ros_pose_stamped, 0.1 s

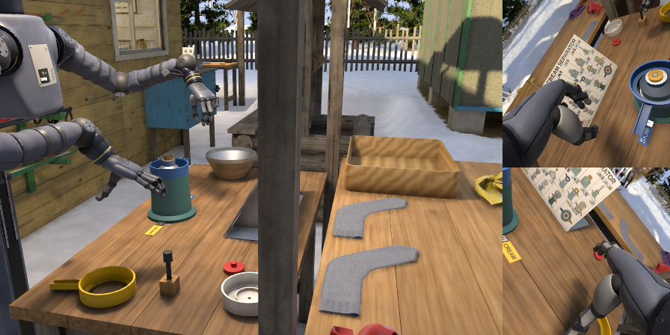R 381 -185 180, 0 1 -100, 99 15 0, 96, tips 15 -35 107, 21 129 108, 4 130 109, -13 130 105, -30 122 87. L 539 277 304, 0 -1 -100, -61 79 -1, 40, tips 15 -20 124, 23 -74 125, 6 -74 125, -10 -40 66, -21 -39 59. Base. Camera 669 -1314 614, 3 96 -29, 100 -3 -1
right_pose: {position: {x: 0.3807, y: -0.1850, z: 0.1804}, orientation: {x: -0.650, y: -0.760, z: -0.003, w: 0.001}}
right_gripper: {position: 0.0960}
right_thumb: {thumb_x: 0.0150, thumb_y: -0.0354, thumb_z: 0.1075}
right_index: {index_x: 0.0208, index_y: 0.1287, index_z: 0.1076}
right_middle: {middle_x: 0.0042, middle_y: 0.1298, middle_z: 0.1094}
right_ring: {ring_x: -0.0126, ring_y: 0.1297, ring_z: 0.1053}
right_little: {little_x: -0.0297, little_y: 0.1221, little_z: 0.0870}
left_pose: {position: {x: 0.5388, y: 0.2766, z: 0.3044}, orientation: {x: 0.325, y: -0.946, z: 0.004, w: 0.000}}
left_gripper: {position: 0.0396}
left_thumb: {thumb_x: 0.0154, thumb_y: -0.0198, thumb_z: 0.1240}
left_index: {index_x: 0.0232, index_y: -0.0744, index_z: 0.1253}
left_middle: {middle_x: 0.0056, middle_y: -0.0744, middle_z: 0.1247}
left_ring: {ring_x: -0.0099, ring_y: -0.0402, ring_z: 0.0661}
left_little: {little_x: -0.0215, little_y: -0.0388, little_z: 0.0593}
base: {forward: 0.0000, left: 0.0000, turn_left: 0.000}

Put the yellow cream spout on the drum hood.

right_pose: {position: {x: 0.3773, y: -0.2111, z: 0.1703}, orientation: {x: -0.714, y: -0.700, z: -0.002, w: -0.004}}
right_thumb: {thumb_x: 0.0152, thumb_y: -0.0355, thumb_z: 0.1073}
right_middle: {middle_x: 0.0043, middle_y: 0.1298, middle_z: 0.1093}
right_ring: {ring_x: -0.0126, ring_y: 0.1299, ring_z: 0.1058}
right_little: {little_x: -0.0304, little_y: 0.1242, little_z: 0.0841}
left_pose: {position: {x: 0.5389, y: 0.2769, z: 0.3043}, orientation: {x: 0.325, y: -0.946, z: 0.003, w: 0.000}}
left_gripper: {position: 0.0395}
left_thumb: {thumb_x: 0.0153, thumb_y: -0.0199, thumb_z: 0.1240}
left_index: {index_x: 0.0231, index_y: -0.0748, index_z: 0.1257}
left_middle: {middle_x: 0.0056, middle_y: -0.0745, middle_z: 0.1246}
left_ring: {ring_x: -0.0100, ring_y: -0.0402, ring_z: 0.0656}
left_little: {little_x: -0.0212, little_y: -0.0389, little_z: 0.0594}
